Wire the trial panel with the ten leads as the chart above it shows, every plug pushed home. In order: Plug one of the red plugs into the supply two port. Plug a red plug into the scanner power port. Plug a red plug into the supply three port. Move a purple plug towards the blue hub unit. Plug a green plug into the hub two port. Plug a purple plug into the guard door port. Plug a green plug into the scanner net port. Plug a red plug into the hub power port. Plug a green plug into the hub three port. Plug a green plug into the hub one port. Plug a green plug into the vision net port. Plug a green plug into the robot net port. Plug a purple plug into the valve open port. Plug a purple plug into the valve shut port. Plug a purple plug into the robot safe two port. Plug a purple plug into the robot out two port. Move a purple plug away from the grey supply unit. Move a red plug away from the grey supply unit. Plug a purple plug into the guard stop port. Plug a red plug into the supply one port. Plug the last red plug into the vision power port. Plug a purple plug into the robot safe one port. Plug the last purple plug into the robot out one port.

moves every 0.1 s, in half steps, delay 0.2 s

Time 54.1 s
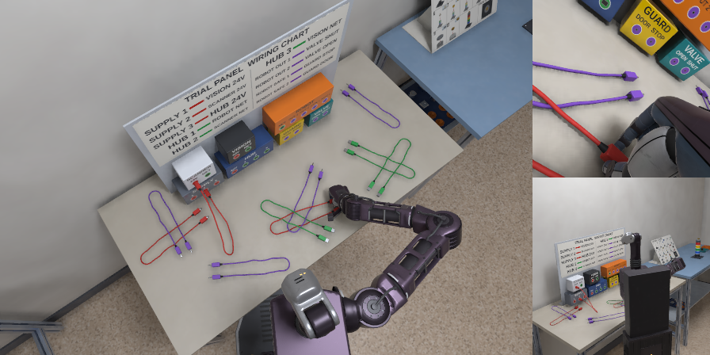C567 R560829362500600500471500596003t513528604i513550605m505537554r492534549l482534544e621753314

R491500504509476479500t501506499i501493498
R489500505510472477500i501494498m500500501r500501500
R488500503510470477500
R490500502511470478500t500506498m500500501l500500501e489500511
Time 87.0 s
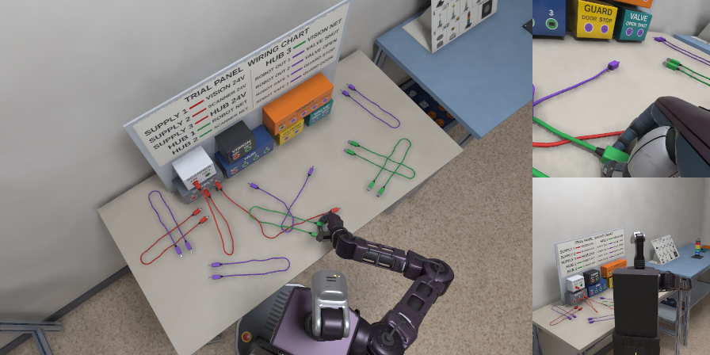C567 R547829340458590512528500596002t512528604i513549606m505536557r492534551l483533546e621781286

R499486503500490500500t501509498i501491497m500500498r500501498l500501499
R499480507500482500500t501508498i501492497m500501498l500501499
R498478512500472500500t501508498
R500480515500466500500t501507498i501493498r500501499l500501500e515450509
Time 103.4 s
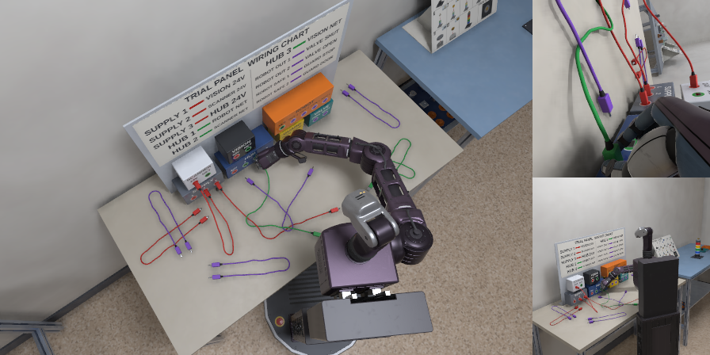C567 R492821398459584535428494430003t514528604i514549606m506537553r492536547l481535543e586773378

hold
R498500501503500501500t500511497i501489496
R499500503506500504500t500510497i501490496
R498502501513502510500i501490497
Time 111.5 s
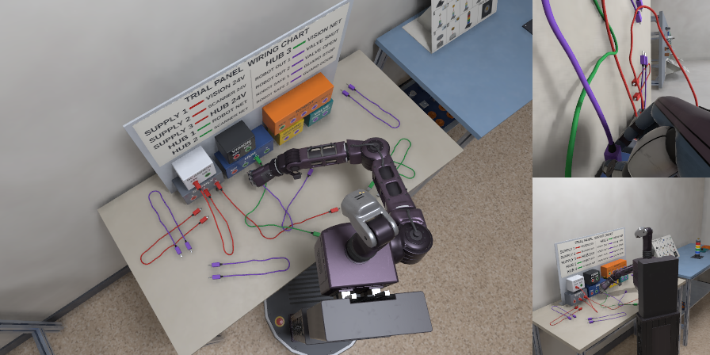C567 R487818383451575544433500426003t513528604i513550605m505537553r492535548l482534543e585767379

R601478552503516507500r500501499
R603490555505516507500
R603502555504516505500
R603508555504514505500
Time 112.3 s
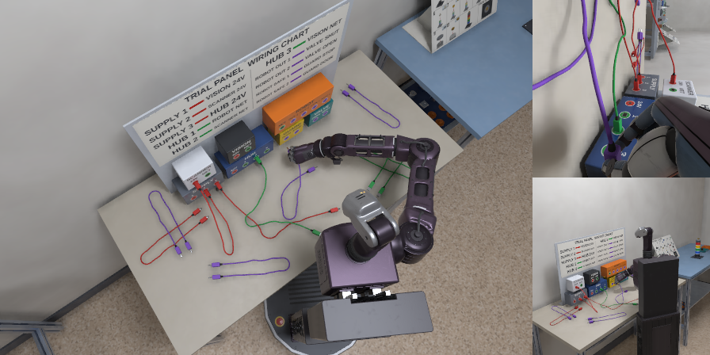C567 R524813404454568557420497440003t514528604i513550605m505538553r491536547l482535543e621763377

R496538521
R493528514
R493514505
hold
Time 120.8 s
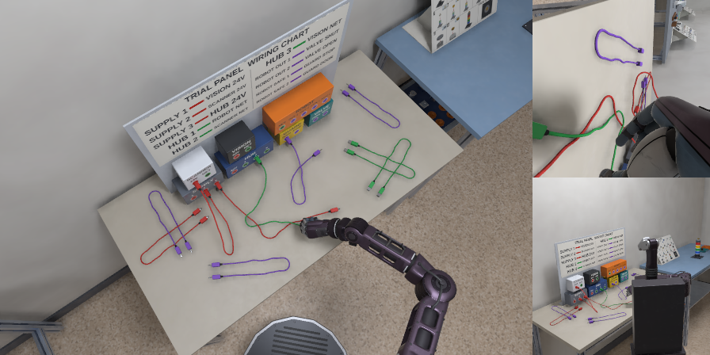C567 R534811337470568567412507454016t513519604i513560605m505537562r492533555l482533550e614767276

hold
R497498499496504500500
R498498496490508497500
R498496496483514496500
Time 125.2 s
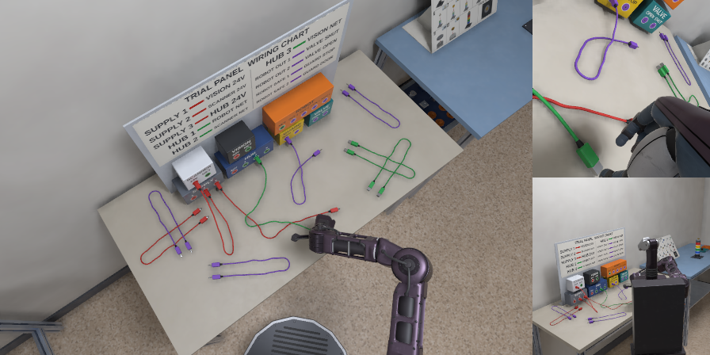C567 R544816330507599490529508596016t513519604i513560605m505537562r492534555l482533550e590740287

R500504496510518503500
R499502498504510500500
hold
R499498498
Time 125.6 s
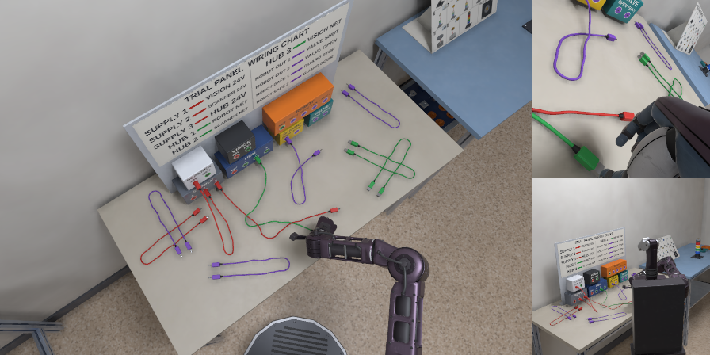C567 R545817330503600498544501590016t513519604i513560605m505537562r492533555l482533550e588741287

hold
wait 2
R496508502
R493520503
R488536507
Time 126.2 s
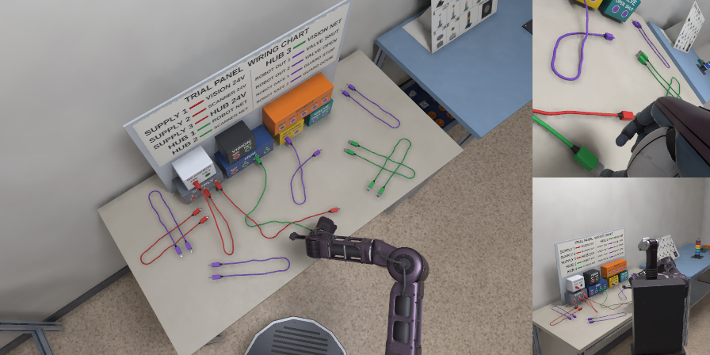C567 R545818330504600498545500589016t513519604i513560605m505537562r492533555l482533550e588741287

R484544509e477532507
R488542507e474526506
R493534503e486524503
R496522500e493520503
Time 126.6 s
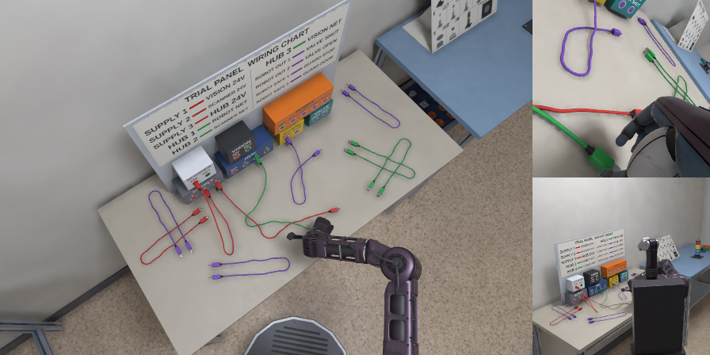C567 R543824332504600497545501589016t513519604i513560605m505537562r492534555l482533550e586745288

R497512499e494510500
Re498506501
hold
hold
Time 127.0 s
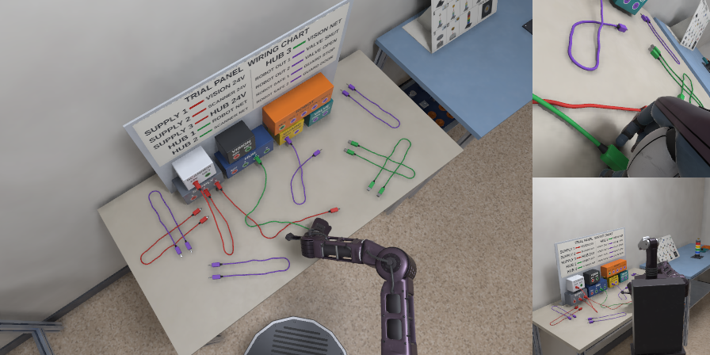C567 R542829332504600498545501589016t513519604i513560605m505537562r492534555l482533550e583749289

R499500498t500503500i500497500
hold
Rt500503500i500497500
Rt500503500i500497500
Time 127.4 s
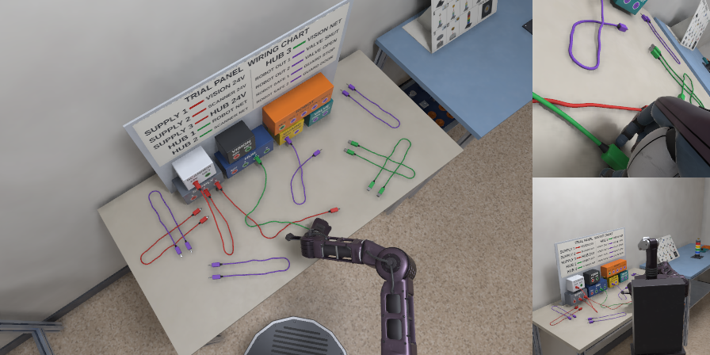C567 R542829332504600498545501589014t513521604i513558605m506537562r492534555l482533550e583749289

Ri500497500
Rt500503500i500497500
Ri500497500
Rt500503500i500496500
hold
Rt500503500i500496500
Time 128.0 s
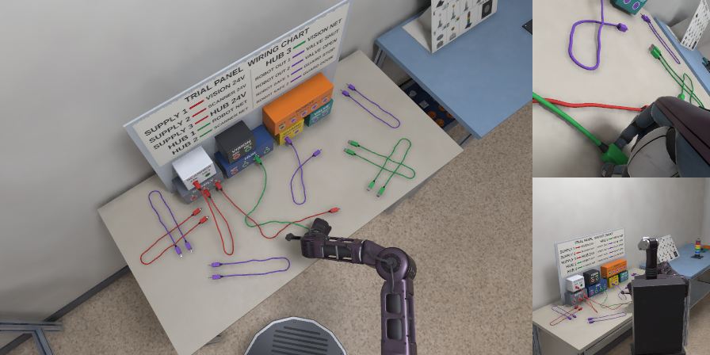C567 R542829332504600498545501589006t513526604i513553605m506537562r492534555l482533550e584749289

Rt500503500i500501500
Ri500497499
Rt500506498i501492497m500500498r500501498l500501499
Rt501509497i502488496m500500497r500500497l501500498
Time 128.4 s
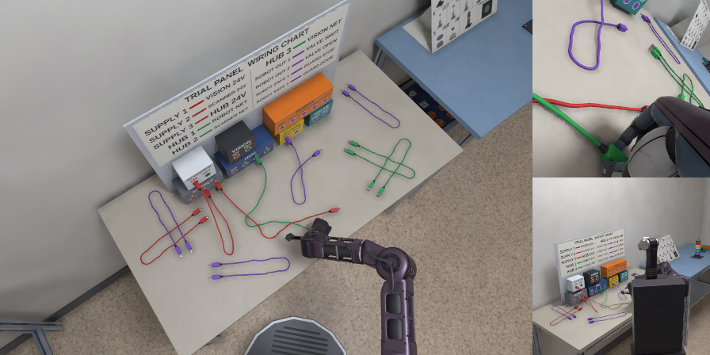C567 R542829332504600498545501589004t513527604i513552605m505537563r492534555l482533550e584749289

Rt501510497l501500498
Rt501511497m500500497r500500498l501500498
Rr500500498l500500498
Rm500500497r500500498l500500498
Rr500500498l500500498
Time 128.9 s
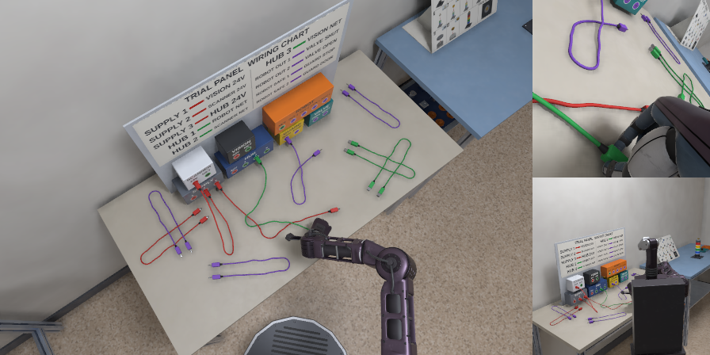C567 R542829332504600498545501589003t513528604i513550605m506537559r492534552l483533547e584749289

hold
R499498498501496497500t501509497i501491497m500500498r500500498l500501498
R497498499500488494500t501507498i501493498m500500498r500501498
R497500499498478490500m500500498
R497500499497470486500t500506498i501494498m500500498l500501499
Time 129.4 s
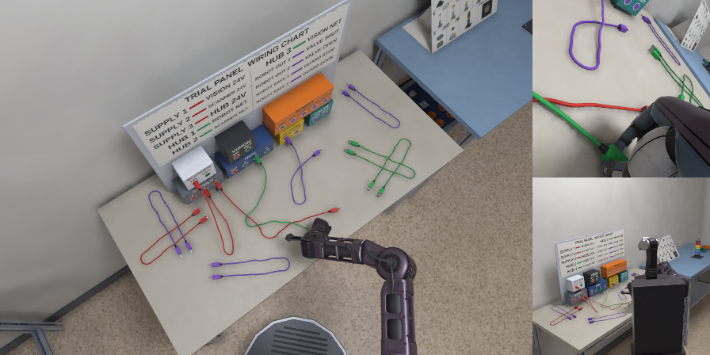C567 R542829332505600498543500590003t513528604i513550605m506537556r492534549l482534544e584749289

R497500497496464484500r500501499
R495500498496460484500t500505498
R495500498496460484500i501495499m500500501r500501500l500500501e508502499
R497498497498460484500e521516498
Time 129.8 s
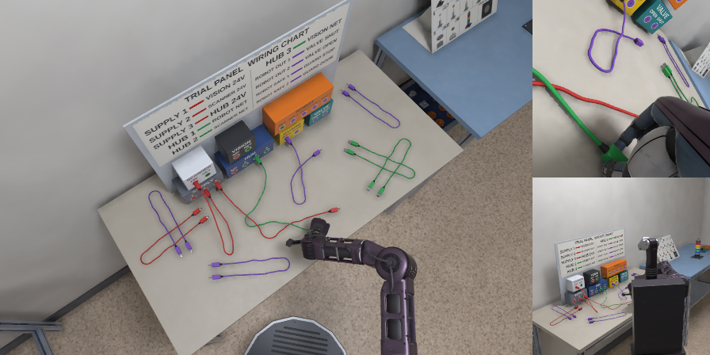C567 R542829332514599498523499597003t513528604i513550605m506537553r492535548l482535543e583748289

R497500497498462484500r500500501
R497500497500462485500t500504499e521516498
R496502495502460484500m500500501
R496500495504460483500
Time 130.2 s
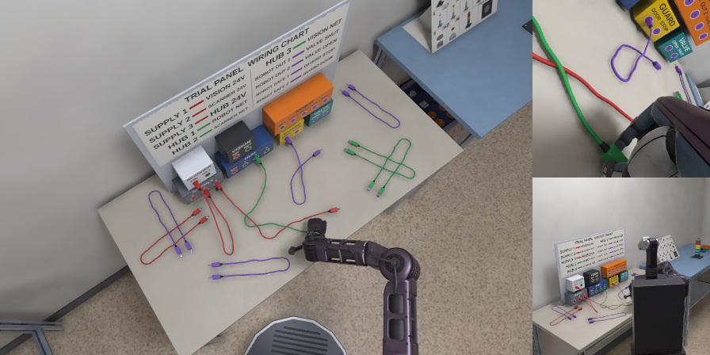C567 R542829332525597501497500600003t513528604i513551605m506537554r492535548l482535544e586749288

R497500497504460483500
R497500497504460483500
R498500494505460485500
R498500494505462487500
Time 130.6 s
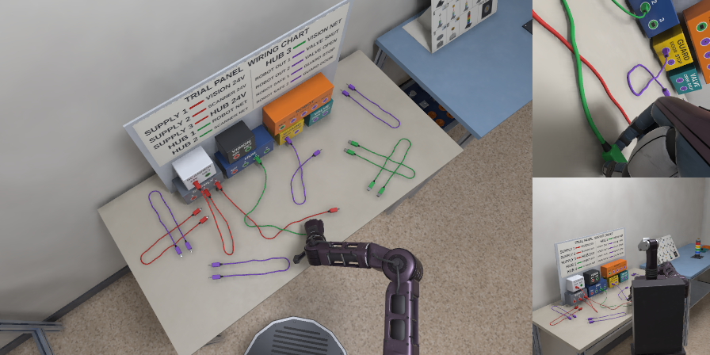C567 R542829332535593513466499594003t513528604i513551605m506537555r492535549l482535544e588749288

R498500494507462486500
R500500496509460485500
R500502496512460487500
R500502494510462487500
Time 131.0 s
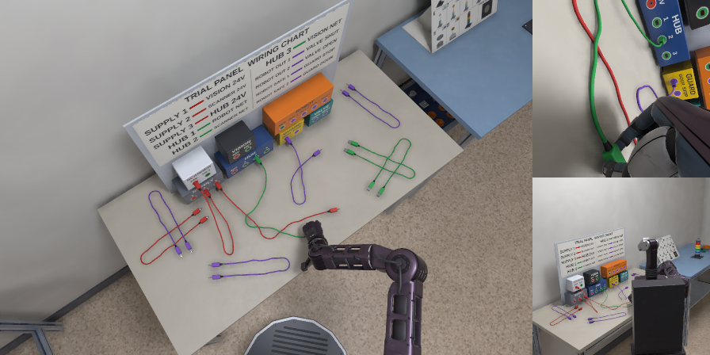C567 R542829332538589526446499584003t513528604i513551605m506537555r492535549l482535544e590748287

R500502494510462487500
R500500496511460489500
R500500496513460488500
R500500496513460490500
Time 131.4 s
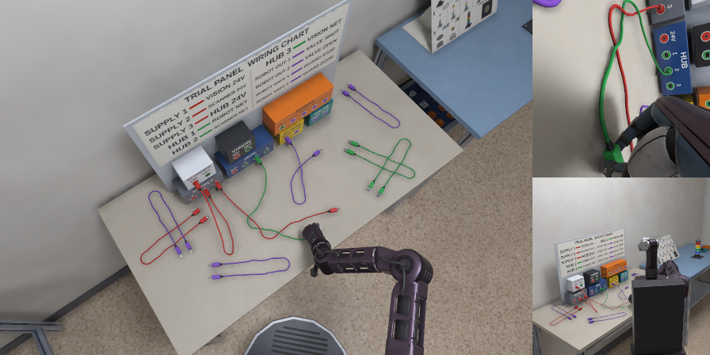C567 R542829332537583542425500567003t513528604i513551605m506537555r492535549l482535544e593747287

R500502496514462492500
R502502495515460494500
R502502495515460494500
R502502495515460494500
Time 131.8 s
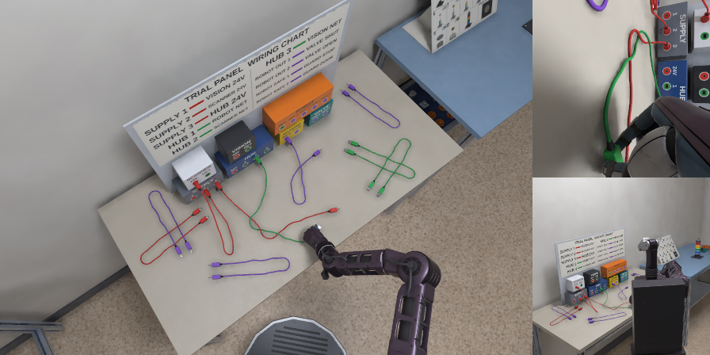C567 R542829332528576558410499544003t513528604i513550605m506537555r492535549l482535544e598748285

R502502495515464494500e573570462
R501502497513470495500
R506500500508482499500
R500500500504490500500
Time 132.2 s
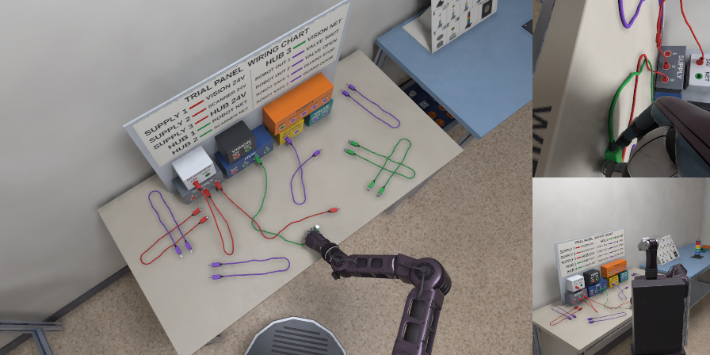C567 R542829331514568572402500518004t513528604i513551605m506537555r492535549l482535544e610758279

hold
hold
hold
R497492499t501506499i501493498r500500501
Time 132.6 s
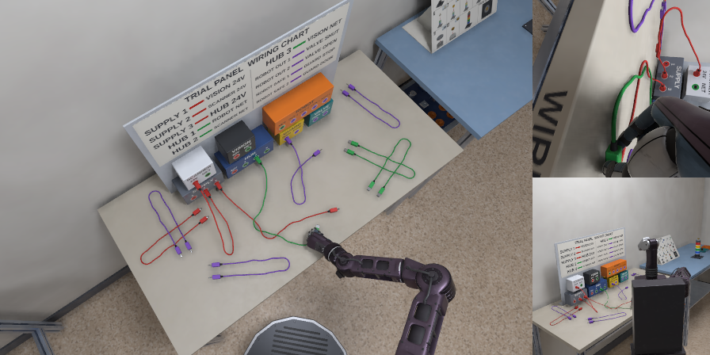C567 R542829331510567574401500514004t513527604i513551605m506537555r492535549l482535544e612759278

R497482499t501510497i501489496m500500499r499500500
R497462499t501511497r499501499l500500499
R497444499i502488496m500500498
R497422499r500501498
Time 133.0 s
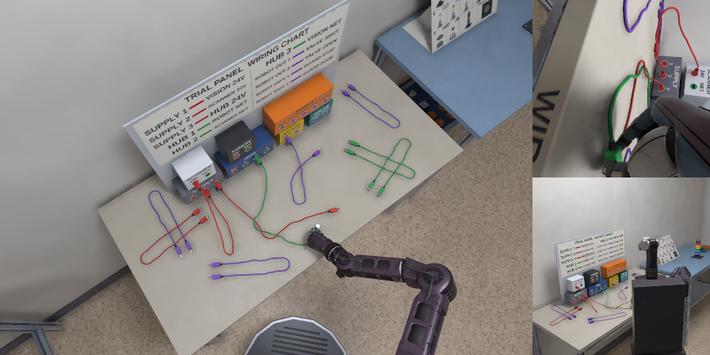C567 R542827331510567573401500514003t513528604i513550605m506537555r491535549l482535544e612758278

R497412499
R497420499499498498500
R497442499e498440494
R497470499e497466497
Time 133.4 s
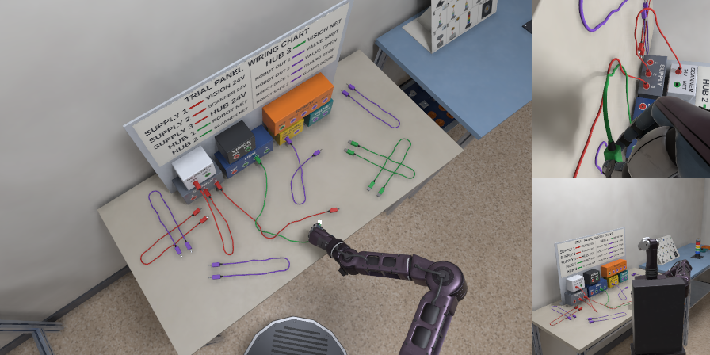C567 R542812331510567574401500514003t513528604i513550605m506537553r491536547l481535543e613746278

Re499486498
R497498499
hold
hold
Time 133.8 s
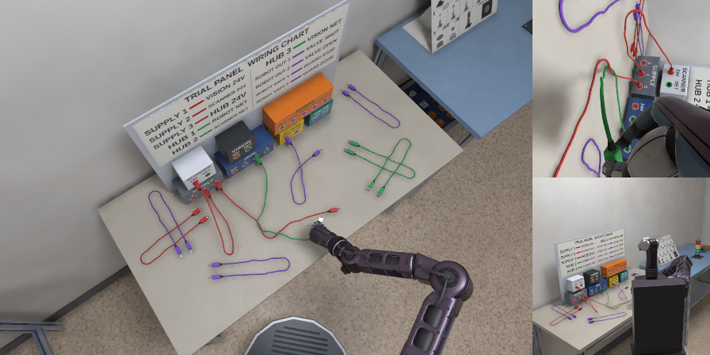C567 R542807331510567573401500513003t513528604i513550605m506537553r491536547l481535543e613738277

B501500501
B508502507
B521505519
R497502503500500500500 B536509533
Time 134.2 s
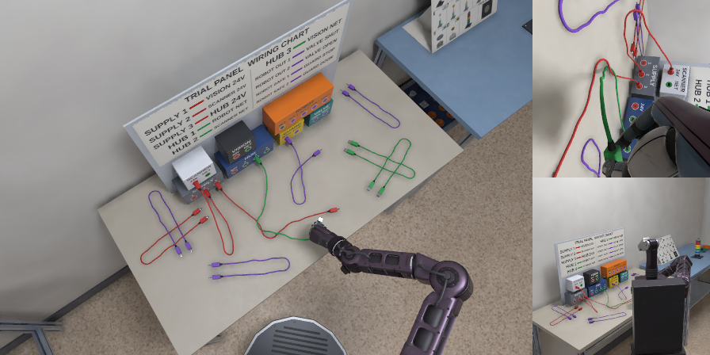C567 R542806332510567574401500513003t513528604i513550605m506537553r491536547l481535543e612738279

B547513544
B554515551
B556515553
B553514550
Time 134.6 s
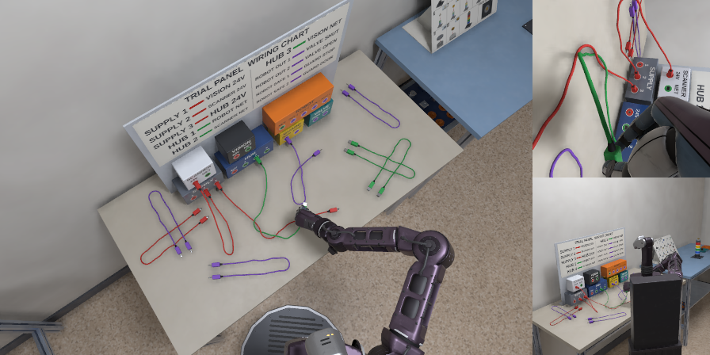C567 R527807348502567574400500503003t513528604i513549605m506537553r491536547l481535543e604738298

B545512542
B533509531
B519505518
hold
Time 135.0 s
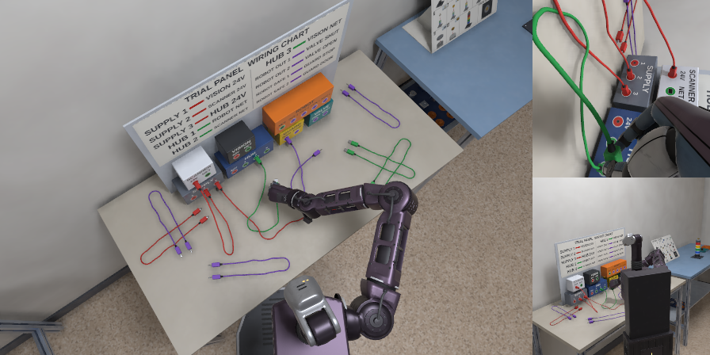C567 R505807369492567573401500489003t513528604i513549605m506537553r491536547l481535543e587738330

hold
hold
hold
hold
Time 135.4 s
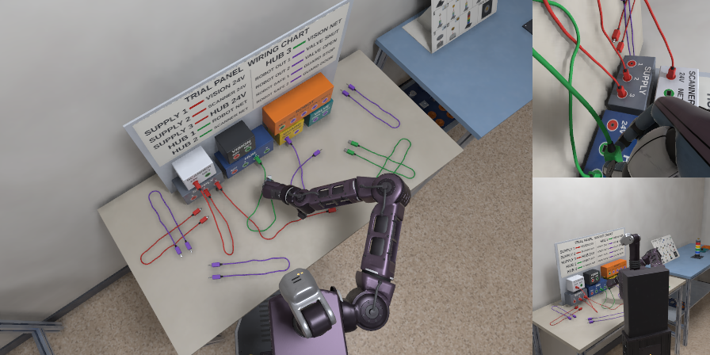C567 R501806370491567574401500487003t513528604i513549605m506537553r491536547l481535543e583738336

hold
hold
hold
hold
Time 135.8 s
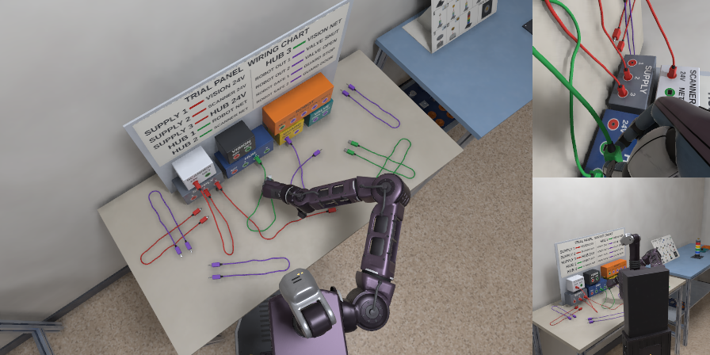C567 R501807370491567574401500487003t513528604i513549605m506537553r491536547l481535543e583738336

R488490496500494500500
R477478492500488500500
R457462485502478499500
R442452480502470499500
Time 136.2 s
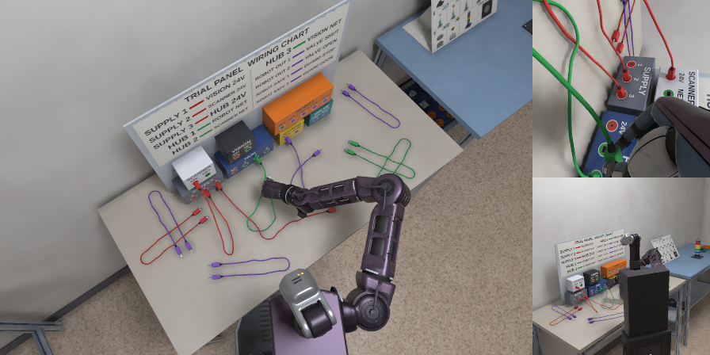C567 R500805370488567573401500484003t513528604i513549605m506537553r491536547l481535543e582737336

R426454476502462499500
R416462474500460500500
R411468472500460500500
R411468474500462500500
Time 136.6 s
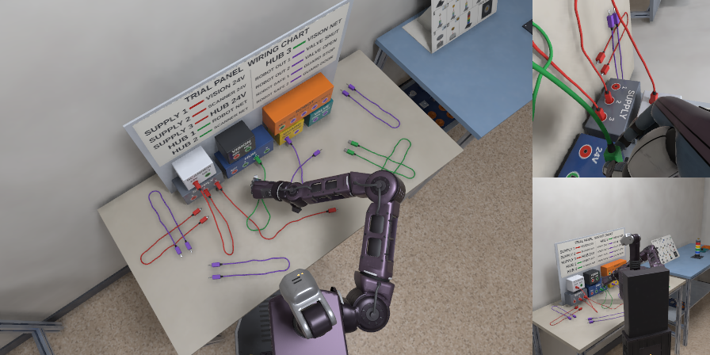C567 R486797365472567569408501462003t513528604i513549605m506537553r491536547l481535543e574730336

R413464473502462499500
R416462474502462499500
R423468480502466499500
R433484489500472500500
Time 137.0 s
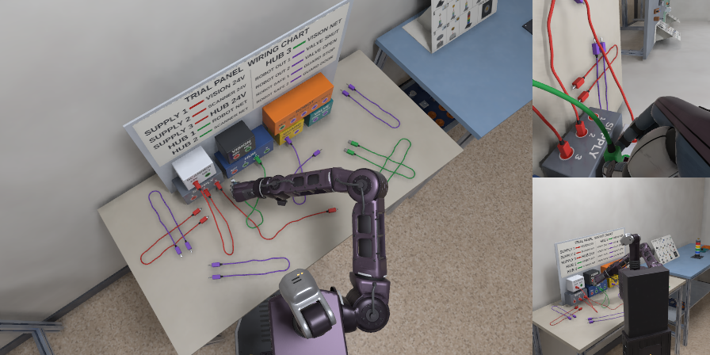C567 R469790360455566560421502439003t513528604i513549605m506537553r491536547l481535543e561725336

R451506501500482500500
R466526512500490500500
R482532514
R489524511
